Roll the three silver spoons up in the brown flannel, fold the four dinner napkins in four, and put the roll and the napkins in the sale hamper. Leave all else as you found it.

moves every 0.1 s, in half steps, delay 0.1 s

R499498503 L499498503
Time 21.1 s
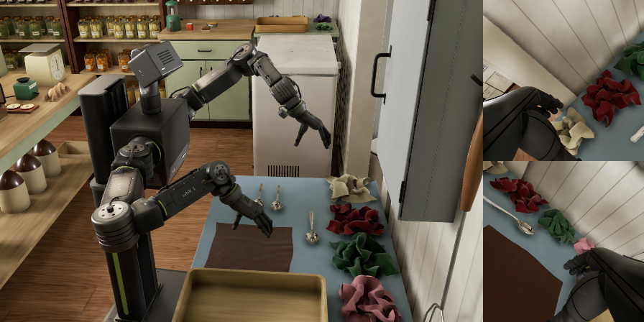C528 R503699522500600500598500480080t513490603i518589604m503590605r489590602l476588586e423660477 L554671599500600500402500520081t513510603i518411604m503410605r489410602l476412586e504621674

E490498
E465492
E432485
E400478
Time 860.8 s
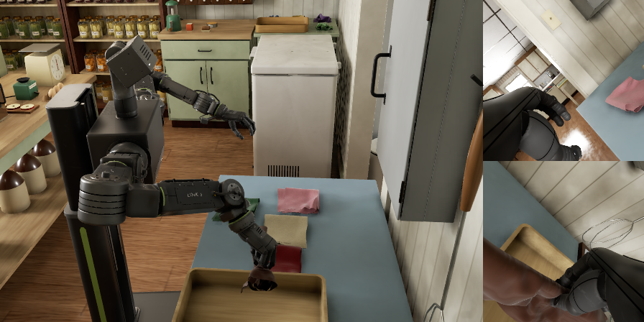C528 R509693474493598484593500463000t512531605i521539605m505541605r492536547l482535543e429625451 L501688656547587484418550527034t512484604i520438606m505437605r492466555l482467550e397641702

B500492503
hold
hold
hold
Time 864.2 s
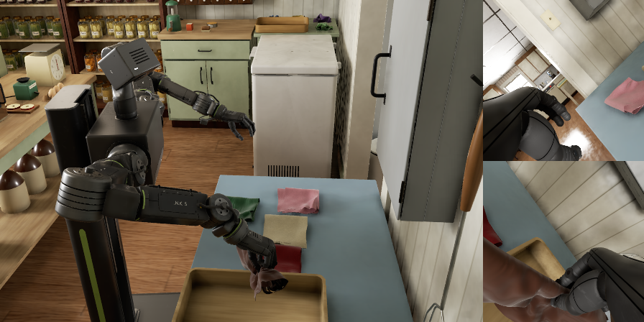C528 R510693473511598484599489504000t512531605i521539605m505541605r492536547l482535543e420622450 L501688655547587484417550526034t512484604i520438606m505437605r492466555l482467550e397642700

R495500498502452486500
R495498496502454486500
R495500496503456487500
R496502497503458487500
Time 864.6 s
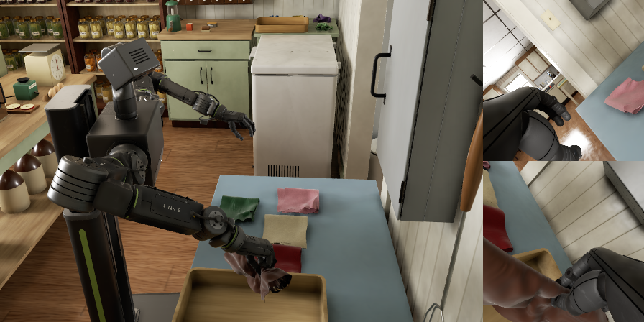C528 R510694472522597489594482529000t512531605i521539605m505541605r492536547l482535543e417617452 L501688655547587484417550526034t512484604i520438606m505437605r492466555l482467550e397642700

R496502497503460489500
R498504496505458488500
R497506495505458488500
R496508493508456489500
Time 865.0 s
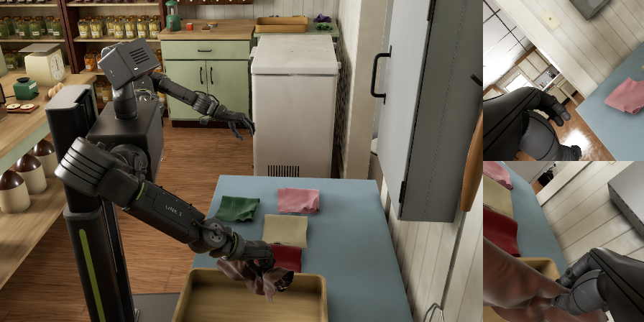C528 R510694472529596496584476548000t512531605i521539605m505541605r492536547l482535543e422610456 L501688655547587484417550526034t512484604i520438606m505437605r492466555l482467550e397642700

R495508491508456489500
R495510491511456490500
R495510491511456490500
R495512491512458492500
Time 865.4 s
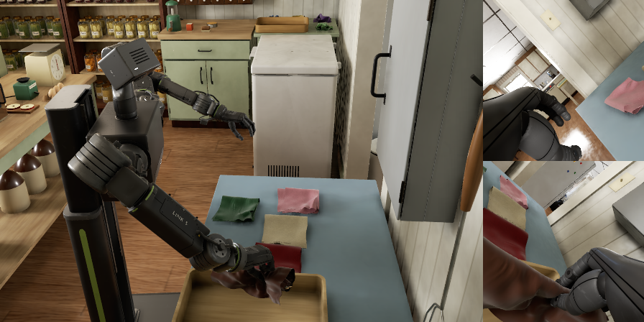C528 R510696471534594508570469565000t512531605i521539605m505541605r492536547l482535543e428609457 L501688655547587484417550526034t512484604i520438606m505437605r492466555l482467550e397642700

R495514489512458492500
R495516489512462492500
R495516489512464492500
R495518489512468492500
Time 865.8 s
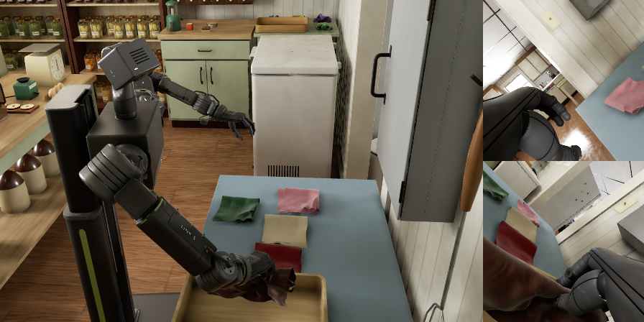C528 R510698470535591521553462576000t512531605i521539605m505541605r492536547l482535543e433614455 L501688655547587484417550526034t512484604i520438606m505437605r492466555l482467550e397642700

R495516489510472493500
R496518488510476493500
R497518490509480495500
R497520490509486495500
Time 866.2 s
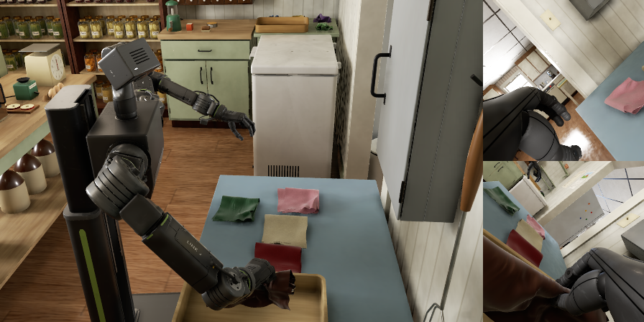C528 R509701469534588531539456581000t512531605i521539605m505541605r492536547l482535543e436621452 L501688655547587484417550526034t512484604i520438606m505437605r492466555l482467550e397641700

R495520491509490495500
R496524493509494495500
R496528493509496495500
R497532490507496496500
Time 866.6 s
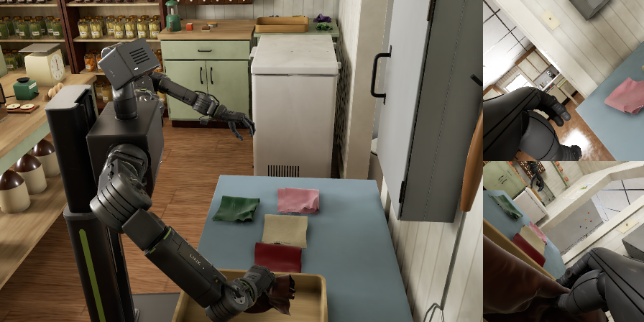C528 R509704467534586538534451581000t512531605i521539604m505541605r492536547l482535543e438627450 L501688655547587484417550526034t512484604i520438606m505437605r492466555l482467550e397641700

R497534490507496496500
R497534490507498496500
R496532493507498496500
R496528493
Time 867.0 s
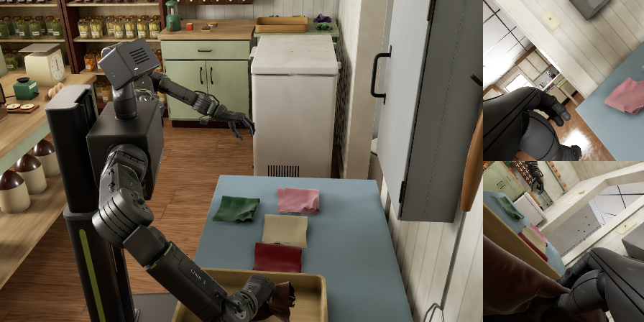C528 R509710466535584542532448579000t512531605i521539604m505541605r492536547l482535543e438635448 L501688655547587484417550526034t512484604i520438606m505437605r492466555l482467550e397641700

R497522495
hold
R497506499
R497500499
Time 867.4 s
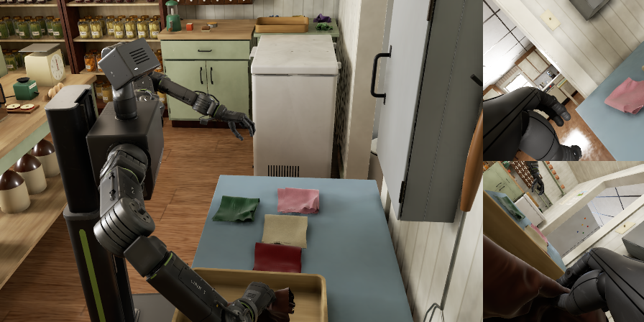C528 R509713465535583543531446578000t512531605i521539604m505541605r492536547l482535543e438640447 L501688655547587485417550526034t512484604i520438606m505437605r492466555l482467550e397641700

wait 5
R499496503502500499500
hold
hold
hold
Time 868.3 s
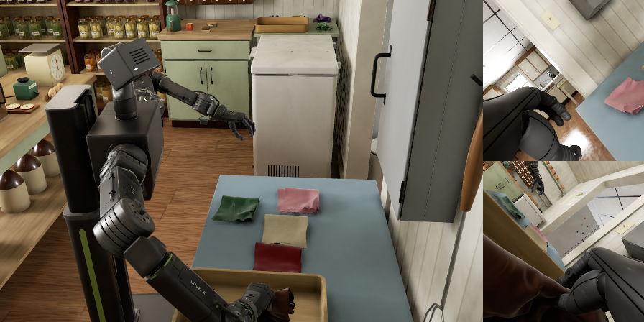C528 R509713465536583544531445578000t512531605i521539604m505541605r492536547l482535543e438641447 L501688655547587484417550526034t512484604i520438606m505437605r492466555l482467550e397641700

hold
R497500499
R498502496498498501500
R496504493499498503500
R497506490497498504500
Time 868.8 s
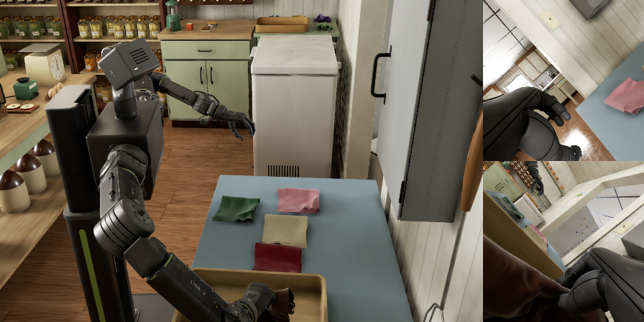C528 R509713465536583544531445578000t512531605i521539604m505541605r492536547l482535543e438641447 L501688655547587484417550526034t512484604i520438606m505437605r492466555l482467550e397641700

R496506488497498504500
R498506487497498504500
R498506487497498504500
R498506487498498505500
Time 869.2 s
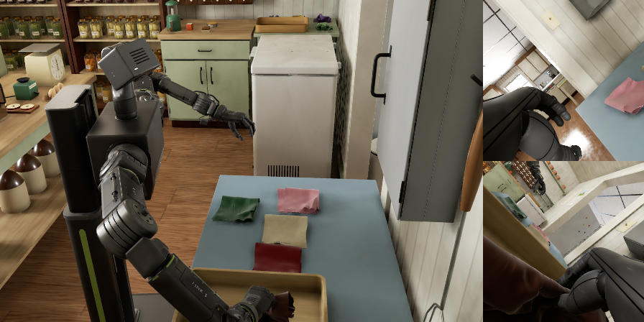C528 R508715463533584543531447579000t512531605i521539604m505541605r492536547l482535543e439641447 L501688655547587484417550526034t512484604i520438606m505437605r492466555l482467550e397641700

R497506486498498505500
R495506487498498505500
R497506486497498504500
R498506487496498505500
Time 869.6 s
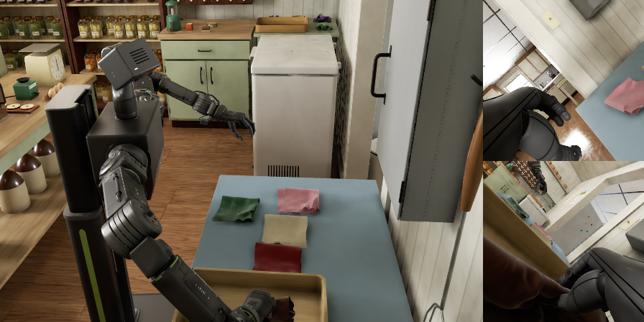C528 R508716461530585543531448580000t512531605i521539604m505541605r492536547l482535543e442642448 L501688655547587484417550526034t512484604i520438606m505437605r492466555l482467550e397641700

R498506487
R498504487496498505500
R497504486496498505500
R497504486496498505500
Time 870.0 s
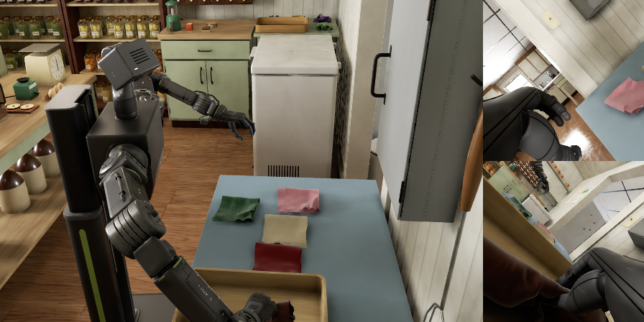C528 R508717459528586542532450581000t512531605i521539604m505541605r492536547l482535543e443642448 L501688655547587484417550526034t512484604i520438606m505437605r492466555l482467550e397641700

R495504487496498505500
R496504488496498505500
R496504488494498505500
R498504487494498505500
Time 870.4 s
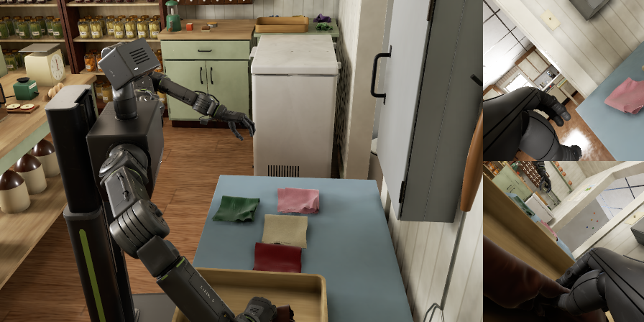C528 R508718457525588540532453582000t512531605i521539604m505541605r492536547l482535543e445643449 L501688655547587484417550526034t512484604i520438606m505437605r492466555l482467550e397641700

R497502486494500505500
R497502486492500506500
R497502486491500505500
R497502486491500505500
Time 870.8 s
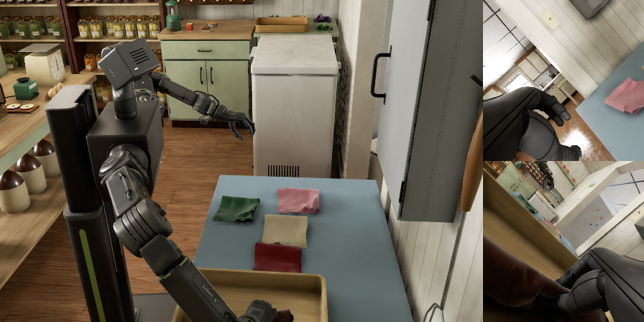C528 R507719455522590538533457584000t512531605i521539604m505541605r492536547l482535543e447642450 L501688655547587484417550526034t512484604i520438606m505437605r492466555l482467550e397641700

R497502486489498505500
R497502486489498505500
R497502486489498505500
R495502487489500505500
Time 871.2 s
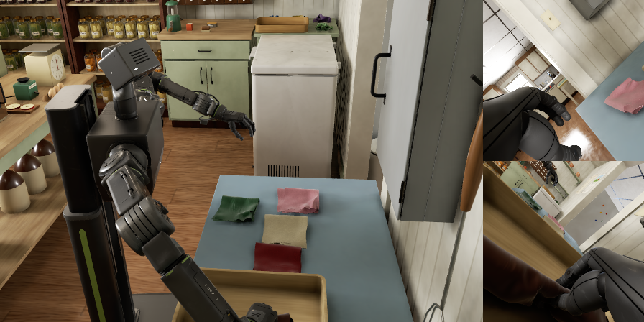C528 R507720452520592533534462586000t512531605i521539604m505541605r492536547l482535543e448642450 L501688655547587485417550526034t512484604i520438606m505437605r492466555l482467550e397641700

R495502487489500505500
R498502487488500506500
R498502487488498506500
R498500487488498506500
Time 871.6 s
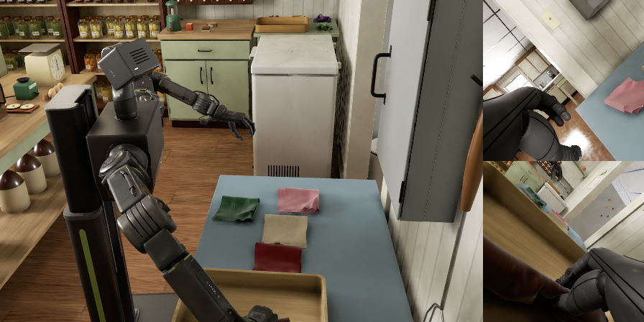C528 R507721450517595528535468588000t512531605i521539604m505541605r492536547l482535543e449641451 L501688655547587484417550526034t512484604i520438606m505437605r492466555l482467550e397641700

R497500486488500506500
R497500486488500506500
R496500488488500506500
R497500490
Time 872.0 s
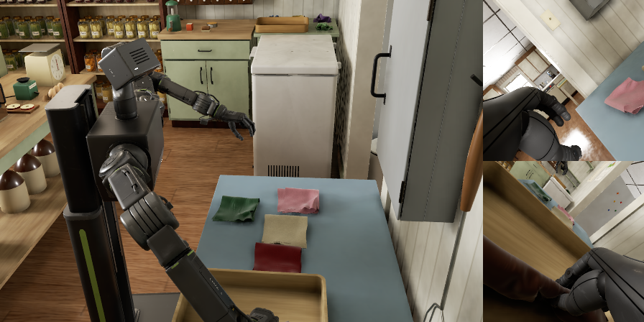C528 R506721448513597522535475590000t512531605i521539604m505541605r492536547l482535543e450639451 L501688655547587484417550526034t512484604i520438606m505437605r492466555l482467550e397641700

hold
R498498496496500502500
hold
hold
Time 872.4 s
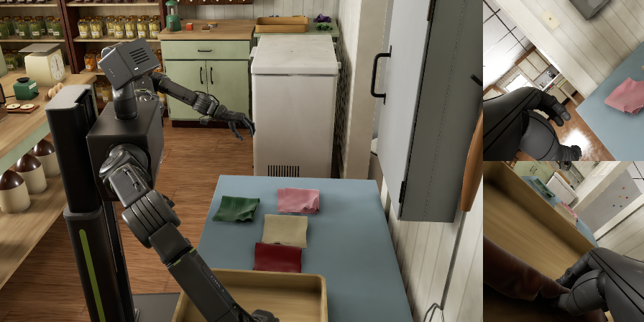C528 R506722446511598518536479591000t512531605i521539604m505541605r492536547l482535543e451638452 L501688655547587484417550526034t512484604i520438606m505437605r492466555l482467550e397641700

hold
R498498501
R498500501498500501500
R499502503496500502500
R499504503496500505500
R499504503494498505500
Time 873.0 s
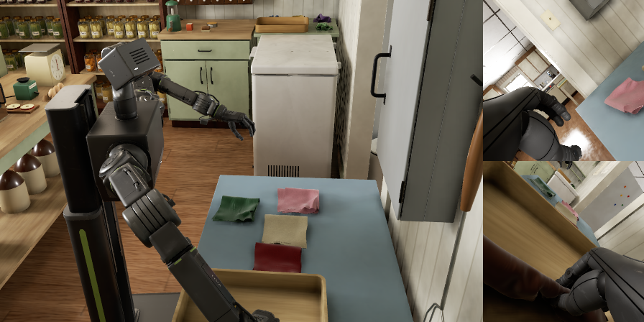C528 R506722446510598517536480591000t512531605i521539604m505541605r492536547l482535543e451638452 L501688655547587485417550526034t512484604i520438606m505437605r492466555l482467550e397641700

R498504501494498505500
R498504501493500504500
R498504501493500504500
R499504503493500504500
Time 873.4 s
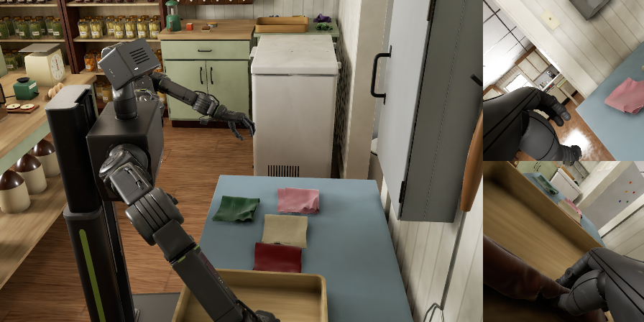C528 R506723446507599514536484592000t512531605i521539604m505541605r492536547l482535543e453637453 L501688655547587484417550526034t512484604i520438606m505437605r492466555l482467550e397641700

R499504503494500505500
R499506503494500505500
R498506501494500505500
R498506501
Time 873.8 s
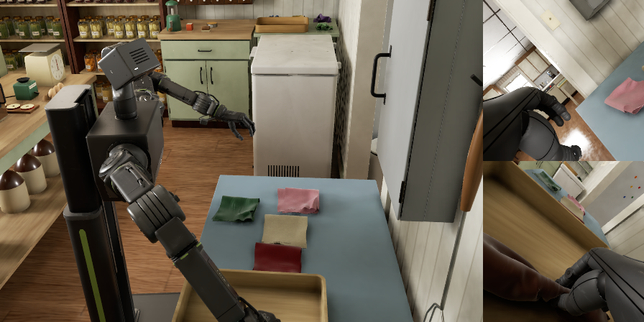C528 R506724446505599511536488592000t512531605i521539605m505541605r492536547l482535543e454637454 L501688655547587484417550526034t512484604i520438606m505437605r492466555l482467550e397641700

R498504501495500503500
hold
R498496501502500499500
hold
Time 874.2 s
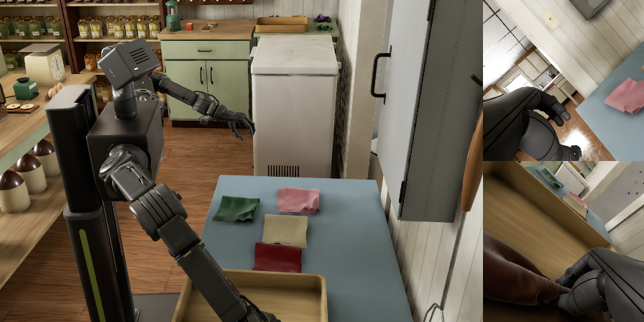C528 R506724446503600508536491593000t512531605i521539604m505541605r492536547l482535543e455636454 L501688655547587484417550526034t512484604i520438606m505437605r492466555l482467550e397641700

hold
hold
hold
hold
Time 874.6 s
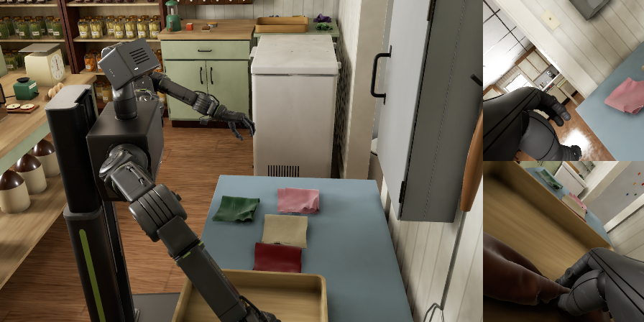C528 R506724446504599510536490593000t512531605i521539604m505541605r492536547l482535543e454636454 L501688655547587484417550526034t512484604i520438606m505437605r492466555l482467550e397641700

R498500501497500499500t504527488i495490495m499489494r500500501
R498498501t502518493i497496497m499495496r500500503l501498502
R499498503494500501500t501502498i499507500m500506499r500498507l500499504
R500496504495500503500t501502499i500505500m501504500r500499504l500499504
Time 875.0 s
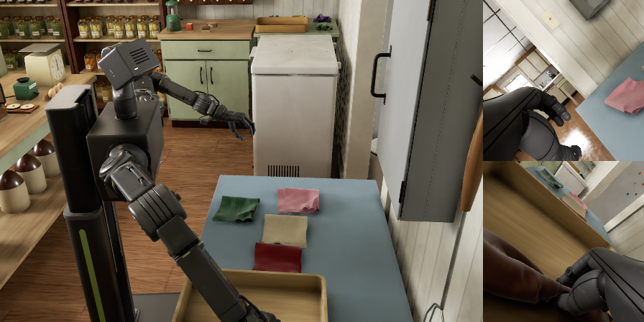C528 R506724446504600509536490593000t512532605i520541605m504542605r492535549l482534544e454636454 L501688655547587484417550526034t512484604i520438606m505437605r492466555l482467550e397641700

R500494504493500504500t501495500i500510500m501509500l500499503
R500494504i500508501r500500502l500500502
R500494504495500503500t500490500i499513500m501511500
Rt500496500i500504500m500503500l500500501
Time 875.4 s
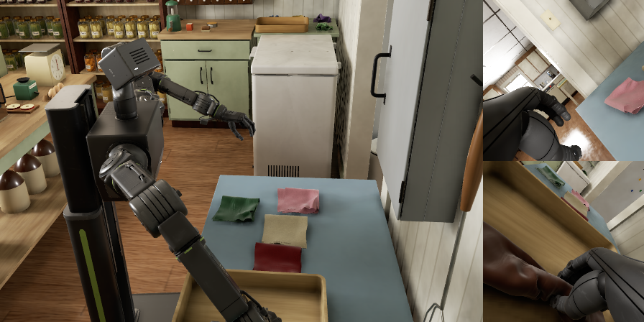C528 R506724447503600506537494593010t513528604i520551605m505551605r492534553l482534548e455634455 L501688655547587484417550526034t512484604i520438606m505437605r492466555l482467550e397641700

Rt500494500i500505500m500505500r500500502l500500501
R499498503498498501500i500501500
R497498504t500495500i500504500m500505500
R498498505t500497500i500502500m500502500l501499501
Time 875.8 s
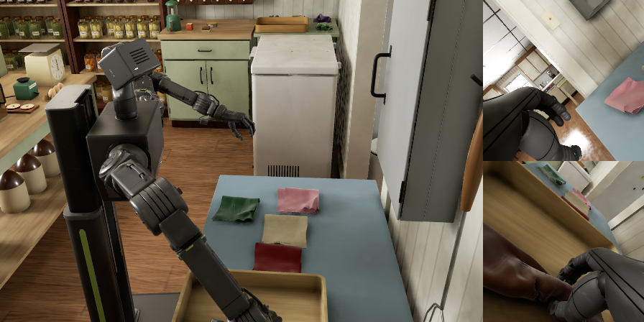C528 R506724447502600504536495593022t513522604i520557605m505557605r492534555l481534549e455633455 L501688655547587484417550526034t512484604i520438606m505437605r492466555l482467550e397641700

R498496505498500501500t500495500i500505500m500504500
Rt500497500i500503500
R499490503t500496500i500504500m500504500
R499484503502500499500
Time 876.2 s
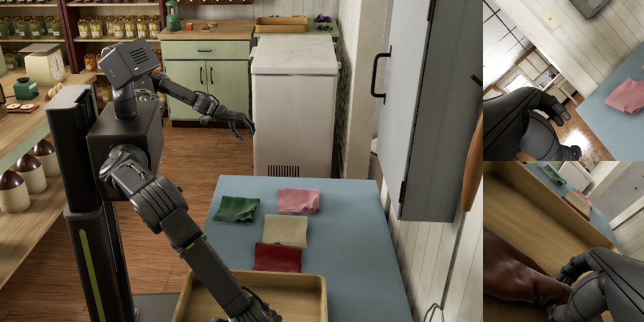C528 R506723448501600504536496593030t512518604i520561605m505561605r492534555l482533550e455632455 L501688655547587484417550526034t512484604i520438606m505437605r492466555l482467550e397641700

R498476505t500496500i500503500m500503500
R498470505504500498500
R499462507504500498500t500498500
R500456509504500498500
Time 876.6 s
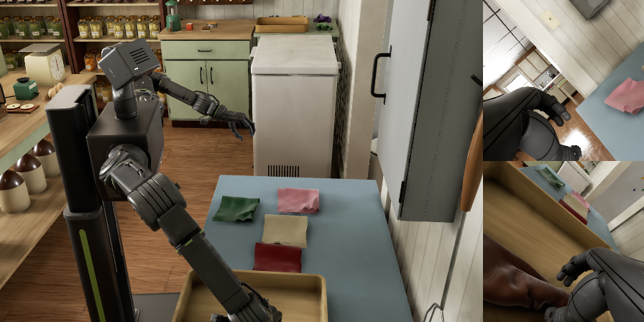C528 R507720448502600505536495593037t512514604i520564605m505564605r492534555l482533550e454631455 L501688655547587484417550526034t512484604i520438606m505437605r492466555l482467550e397641700

R500450513505500497500
R500446518505500497500
R500444518505500497500
R500444518505500497500
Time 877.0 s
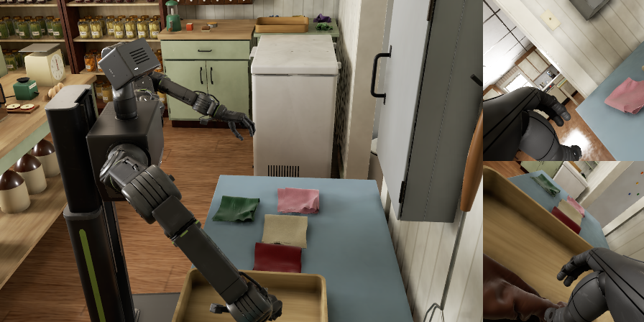C528 R507713450503600507536492593038t512514604i520564605m505564605r492534555l482533550e452626456 L501688655547587484417550526034t512484604i520438606m505437605r492466555l482467550e397641700

R499450516
R498460514504500500500
R498474510
R498486505
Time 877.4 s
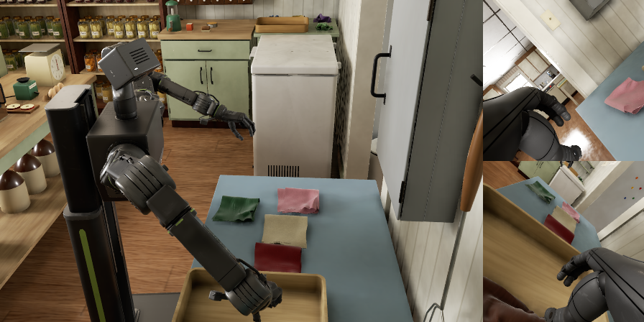C528 R507705453504599509536490593038t512514604i520564605m505565605r492534555l482533550e449621457 L501688655547587484417550526034t512484604i520438606m505437605r492466555l482467550e397641700

hold
hold
hold
R499496512504506495500
R498492523510514493500t500501500
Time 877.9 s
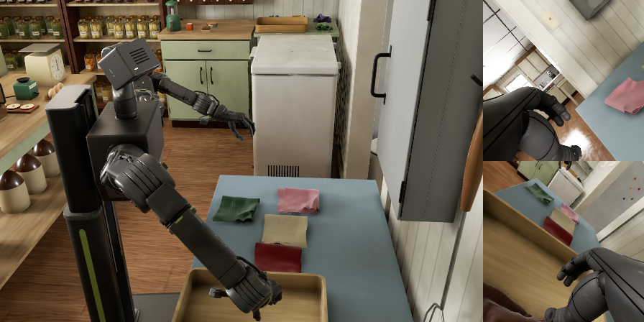C528 R507704453504599510536489593038t512514604i520564605m505565605r492534555l482533550e449620457 L501688655547587484417550526034t512484604i520438606m505437605r492466555l482467550e397641700

R497488538515524490500m500499500
R496484549520530486500m500501500
R497482560523536484500t501505500i500498500m500498500r500500499
R499482568525538483500t500501500i500499500m500499500r500499500e437488487
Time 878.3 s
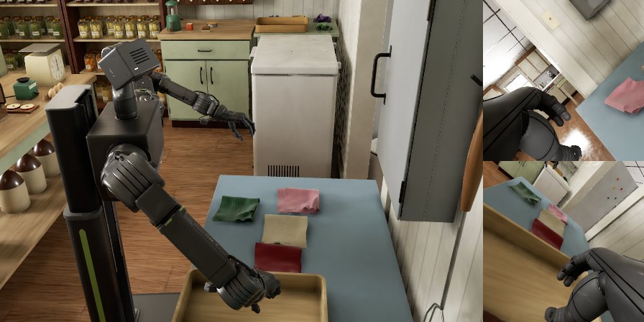C528 R507703459511598516546481587037t512515604i520564605m505564605r492534555l482533550e444619455 L501688655547587484417550526034t512484604i520438606m505437605r492466555l482467550e397641700

R500482574525540483500t500504500i500498500m500498500
R501482578523540484500t500499500i500501500m500501500
R502484582522536486500i500499500m500500501
R503488581519532488500
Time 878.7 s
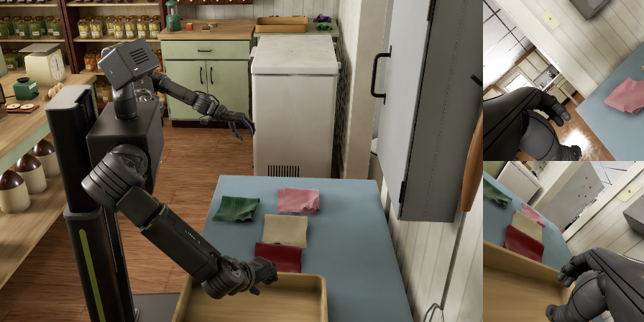C528 R508700470524594525560466572033t513517604i520563605m505563605r492533556l482533550e434617453 L501688655547587484417550526034t512484604i520438606m505437605r492466555l482467550e397642700

R505490580513528491500m500499500
R508494577508522494500
R510496576505518497500
R511498575502514499500i500501500r500501500
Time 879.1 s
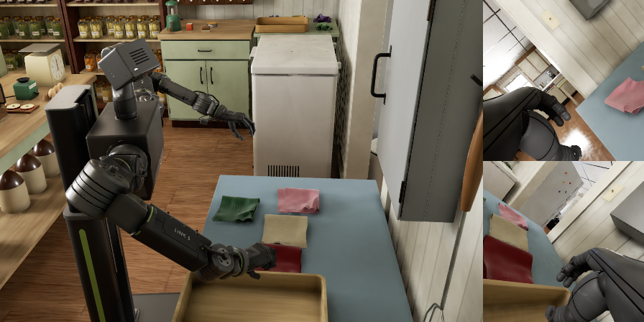C528 R510699482532591527568458560033t513516604i520562605m505563605r492533556l482533550e427620451 L501688655547587484417550526034t512484604i520438606m505437605r492466555l482467550e397642700

R511498575502514499500
R512498577500512500500
R512498577500510500500
R512498577500510500500
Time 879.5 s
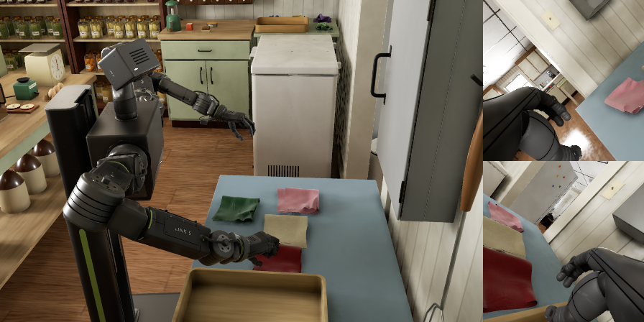C528 R512699494534591525572458554034t513516604i520563605m505563605r492534556l482533550e425625449 L501688655547587484417550526034t512484604i520438606m505437605r492466555l482467550e397642700

R514498576
R513498579500508500500
R513498579
R515498578499504498500
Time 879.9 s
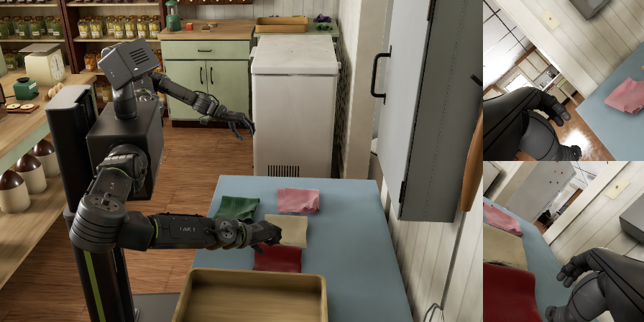C528 R514699505535591524575458551034t513516604i520563605m505563605r492534556l482533550e426636446 L501688655547587484417550526034t512484604i520438606m505437605r492466555l482467550e397642700

R517498577498500501500i500499500e517678503
R518500574497496504500i500501500e526696520
R520502579493488508500t500505500i500498500m500498500r500500499
R522506587488480513500t500501500i500499500m500499500r500499500
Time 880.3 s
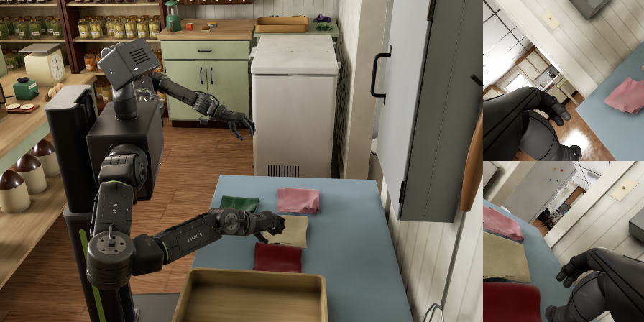C528 R517699517534591522576459551034t513516604i520563605m505563605r492534556l482533550e428659445 L501688655547587484417550526034t512484604i520438606m505437605r492466555l482467550e397642700

R527510592481474516500t500504500i500498500m500498500
R529512593479470520500t500499500m500500501
R531514592478466523500m500500501
R533514591476462523500m500501500r500501500
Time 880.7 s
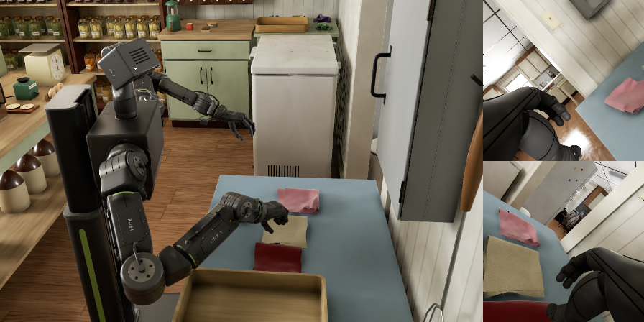C528 R521701530523596518572471563030t513519604i520561605m505561606r492533556l482533550e441681454 L501688655547587485417550526034t512484604i520438606m505437605r492466555l482467550e397642700

R532516589476460523500m500500499
R529516588475460522500e617506584
R527518585476462519500e607482573
R525520579479464515500e596466565
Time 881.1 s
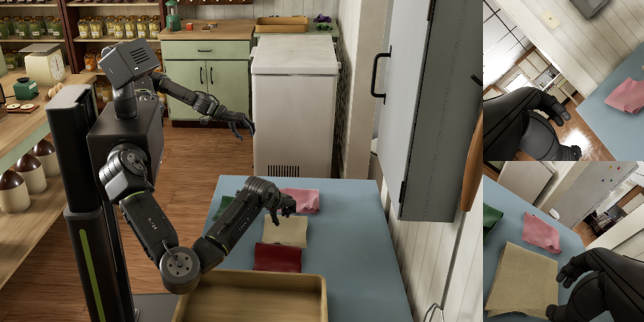C528 R526704543508599509559488580031t513518604i520561605m505561605r492534556l482533550e460687467 L501688655547587485417550526034t512484604i520438606m505437605r492466555l482467550e397642700

R522520574483466511500e582462559
R518522571487470509500e568474559
R516526571491472505500e556488561
R514530571493472504500e550490562
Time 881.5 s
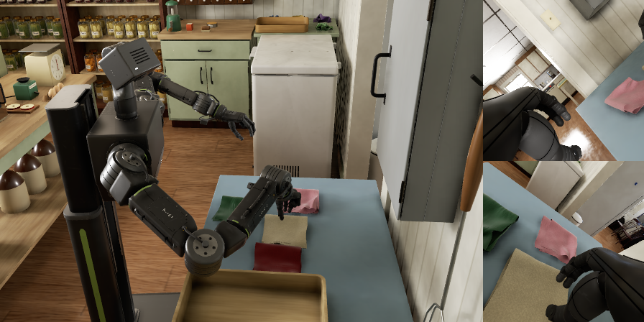C528 R529708555501600500545500590031t513518604i520561605m505561605r492534556l482533550e473682476 L501688655547587484417550526034t512484604i520438606m505437605r492466555l482467550e397642700

R513534570495472503500e544490560
R514536567495472503500e540492561
R512538563496474500500
R511534557497476499500
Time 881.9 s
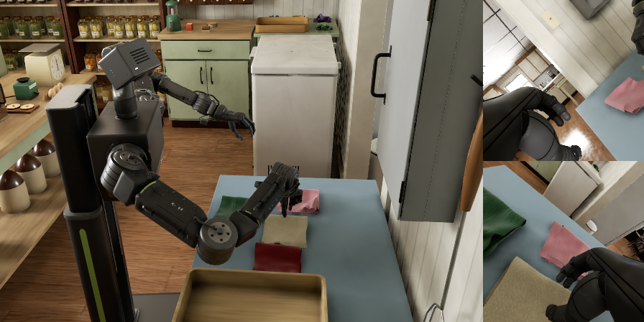C528 R532713565499600496531504595031t513518604i520561605m505561605r492534556l482533550e481680486 L501688655547587484417550526034t512484604i520438606m505437605r492466555l482467550e397642700

R508530546497482499500
R507522535497486499500
R502514521
R501508511500494500500
